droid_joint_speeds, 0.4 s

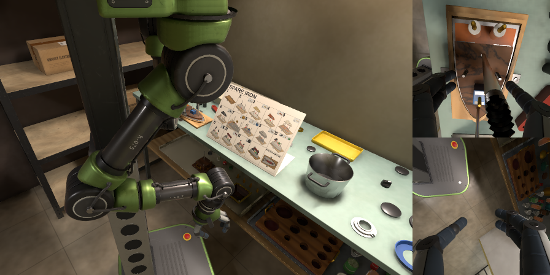R joints -3 -48 130 0 -104 1, 161 -217 2, 31 1 -95, 95 4 31, 49, tips 0 -34 146, 12 32 147, -12 32 147. L joints 66 -7 111 26 -73 139, 281 556 42, 0 0 -100, 90 43 0, 88, tips 0 53 145, 12 -52 146, -12 -53 147. Torso joints 677. Base. Camera -56 -688 775, 27 76 -59, 95 -30 4

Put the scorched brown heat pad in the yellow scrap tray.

[0.00, 0.00, 0.00, 0.00, 0.00, 0.00, 0.61, 0.000, 0.000, 0.000, 0.000, 0.000, 0.000, 0.000, 0.000, 0.000, 0.00, 0.00, -0.02, 0.00, 0.02, -0.01, 0.49, 0.000, -0.064, -0.005, 0.000, 0.043, 0.001, 0.000, 0.047, -0.002, 0.000, 0.000, 0.000, 0.000]
